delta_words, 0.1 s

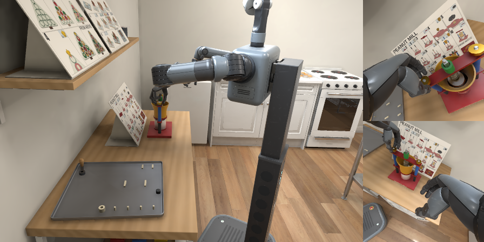R 78 467 1709, 21 94 -27, -98 21 -4, 40, tips 17 18 124, 26 75 125, 6 75 124, -15 75 121. L -115 512 1461, -1 100 0, 100 1 6, 29, tips 16 -23 124, 26 -69 125, 6 -69 124, -13 -40 66. Base. Camera 739, 1 40 92, 100 -3 0

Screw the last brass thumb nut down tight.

R near 1 close 1t500500500i500500500m500500500r500500500 L left 1 near 1 ccw 1 close 2t501498500i500500500m500501500r500500500 B500500500
